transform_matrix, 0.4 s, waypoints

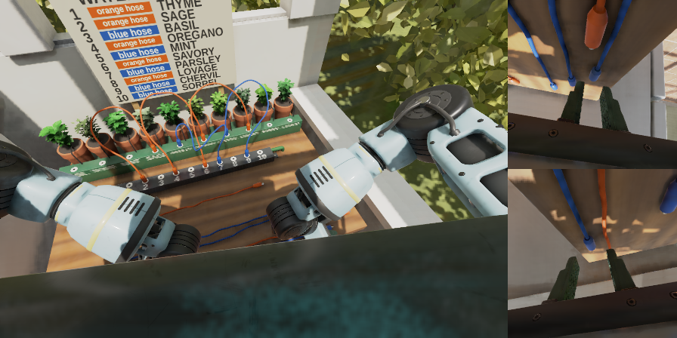R 315 -246 38, 12 -69 -71, 99 16 1, 40. L 228 266 39, -12 71 -70, -98 -17 0, 24. Base. Camera 107 -9 619, 59 -7 -80, -12 -99 0
right matrix: -0.109 0.987 0.121 0.315 0.703 0.163 -0.693 -0.246 -0.703 0.009 -0.711 0.038; gripper: 0.040
left matrix: 0.122 -0.985 -0.123 0.228 -0.687 -0.173 0.706 0.266 -0.717 -0.002 -0.697 0.039; gripper: 0.024
base: 0.000 0.000 0.000

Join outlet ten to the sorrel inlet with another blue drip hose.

right matrix: -0.112 0.986 0.122 0.315 0.704 0.165 -0.691 -0.246 -0.702 0.008 -0.713 0.015; gripper: 0.022
left matrix: 0.122 -0.985 -0.123 0.229 -0.688 -0.173 0.705 0.266 -0.715 -0.002 -0.699 0.014
